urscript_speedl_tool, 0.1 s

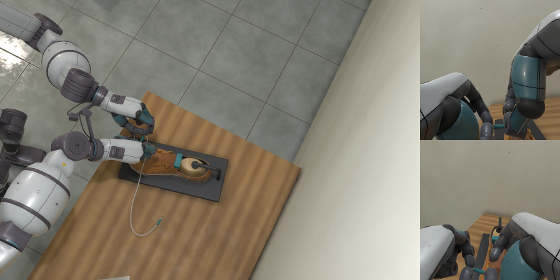R -136 1472 523, 29 85 44, 92 -12 -37, 3, tips 24 41 133, 27 75 135, 9 55 92. L -125 1481 562, 49 77 -41, -85 53 -1, 0, tips 24 -50 132, 27 -66 136, 9 -54 82. Base. Camera 1613, 5 94 34, 100 -5 0

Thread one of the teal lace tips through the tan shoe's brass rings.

speedl(in_tool([0.008, -0.001, 0.017, 0.12, 0.02, 0.07]), a=5) # right
rq_move(248) # right
set_thumb([0.000, 0.000, 0.000]) # right
set_index([0.000, 0.000, 0.000]) # right
set_middle([0.000, 0.000, 0.000]) # right
speedl(in_tool([-0.002, 0.004, 0.000, 0.10, 0.19, -0.26]), a=5) # left
rq_move(255) # left
set_thumb([0.000, 0.000, 0.000]) # left
set_index([0.000, 0.000, 0.000]) # left
set_middle([0.000, 0.000, 0.000]) # left
set_base([0.000, 0.000, 0.00])
